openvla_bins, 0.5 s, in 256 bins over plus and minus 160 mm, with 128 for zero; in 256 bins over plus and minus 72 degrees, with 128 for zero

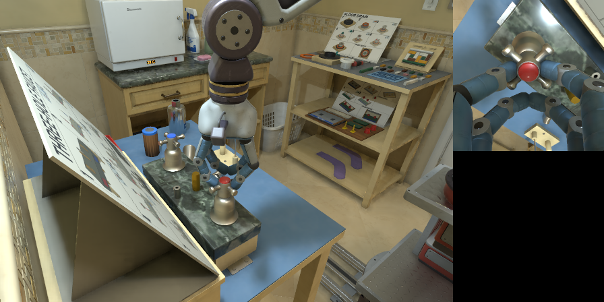R 0 44 518, -2 85 53, -99 -9 12, 19, tips 18 -17 146, 18 18 146, -18 5 142, -18 -5 143. Base. Camera 467, 3 -85 -52

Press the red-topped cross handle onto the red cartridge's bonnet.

128 135 132 128 128 128 7 128 135 122 128 118 117 128 119 119 128 138 118 128 128 128
